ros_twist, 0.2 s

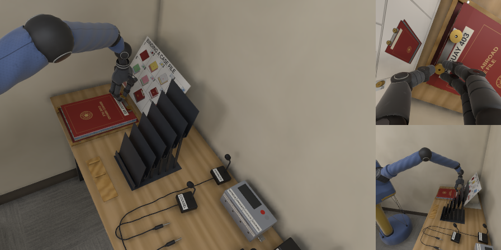R 777 -785 59, 0 1 -100, -80 60 1, 12, tips 0 -18 177, 15 18 178, -15 15 177. Base. Camera -248 -946 1014, 67 -13 -73, -1 -98 18

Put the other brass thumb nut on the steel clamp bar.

twist: {linear: {x: -0.001, y: -0.002, z: 0.000}, angular: {x: -0.02, y: 0.01, z: -2.07}}
gripper: {position: 0.001}
thumb: {thumb_x: 0.000, thumb_y: 0.000, thumb_z: 0.000}
index: {index_x: 0.000, index_y: 0.000, index_z: 0.000}
middle: {middle_x: 0.000, middle_y: 0.000, middle_z: 0.000}
cmd_vel: {linear: {x: 0.000, y: 0.000}, angular: {z: 0.00}}
